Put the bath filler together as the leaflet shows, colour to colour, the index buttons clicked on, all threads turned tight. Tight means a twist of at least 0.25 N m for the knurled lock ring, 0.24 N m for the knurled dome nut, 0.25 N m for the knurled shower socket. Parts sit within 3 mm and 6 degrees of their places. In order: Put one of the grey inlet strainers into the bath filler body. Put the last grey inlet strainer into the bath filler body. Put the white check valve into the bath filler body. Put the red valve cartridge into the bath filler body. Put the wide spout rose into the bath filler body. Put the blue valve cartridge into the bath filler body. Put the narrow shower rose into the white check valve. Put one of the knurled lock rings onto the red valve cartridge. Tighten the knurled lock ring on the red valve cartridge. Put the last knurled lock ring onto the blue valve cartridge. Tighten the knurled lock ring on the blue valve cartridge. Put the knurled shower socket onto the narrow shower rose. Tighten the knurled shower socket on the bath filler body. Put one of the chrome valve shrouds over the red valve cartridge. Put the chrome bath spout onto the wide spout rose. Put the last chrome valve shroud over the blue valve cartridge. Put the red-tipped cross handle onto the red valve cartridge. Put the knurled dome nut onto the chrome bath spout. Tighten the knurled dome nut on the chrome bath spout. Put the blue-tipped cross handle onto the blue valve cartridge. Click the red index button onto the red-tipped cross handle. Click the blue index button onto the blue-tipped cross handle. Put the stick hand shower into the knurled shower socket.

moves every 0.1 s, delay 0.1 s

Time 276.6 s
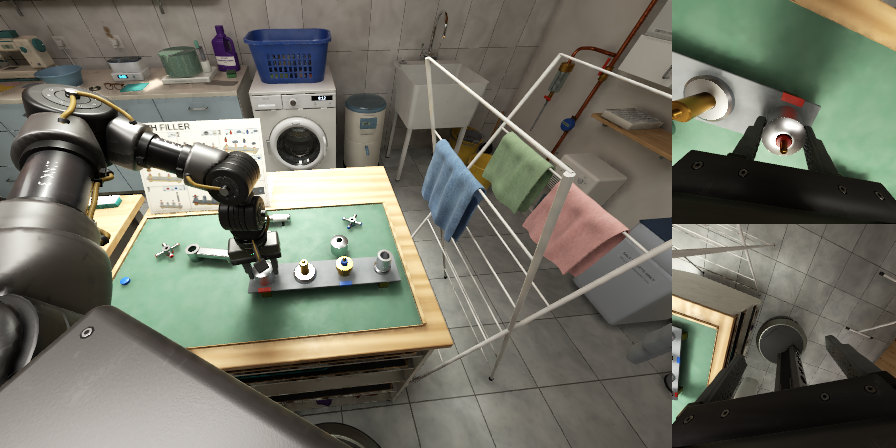C546 R598583263500600499564500423110e623482213 L453645344500600500402500479050e400546346

hold
hold
L500500500500500500510
hold
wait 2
L500493500
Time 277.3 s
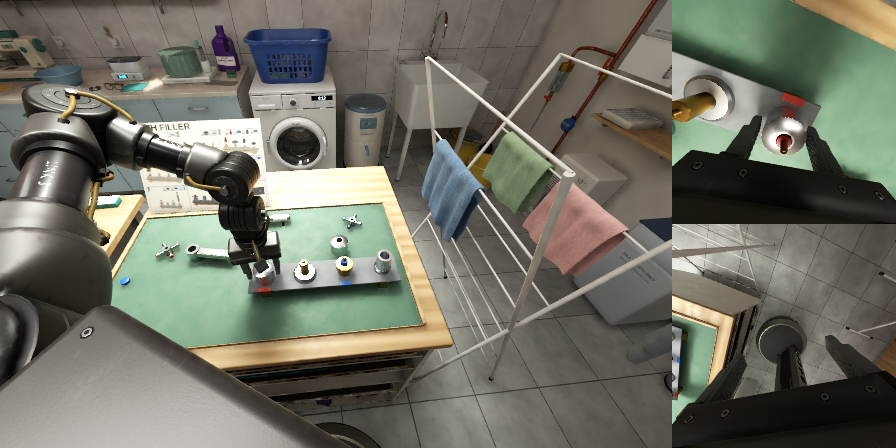C546 R598583263500600499564500423110e623482213 L453645344500600500402500479060e400546346

L500480500
L500470500
L499466500500499500500
L498470500500496500500
L496479502500493500500
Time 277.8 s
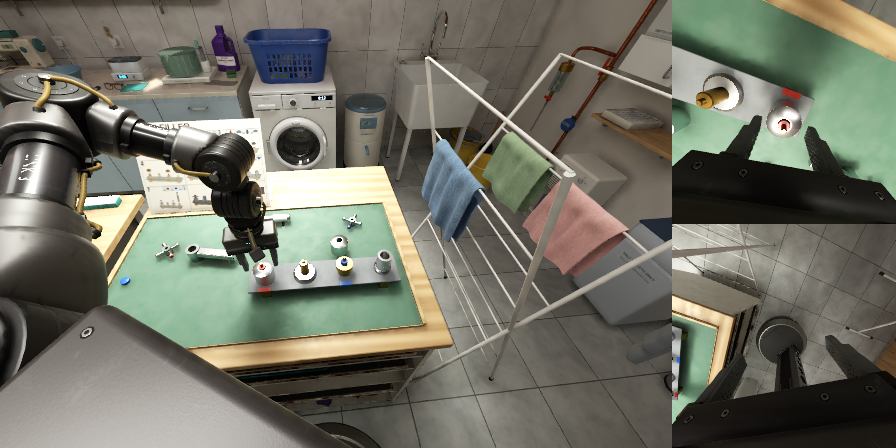C546 R598583263500600499564500423110e623482214 L453634345500600500402500478060e398540344

L494488503499490501490
L493494503499486501500e496494497
L493497503500483500500
L492498503500482500500
L492499503500481500500
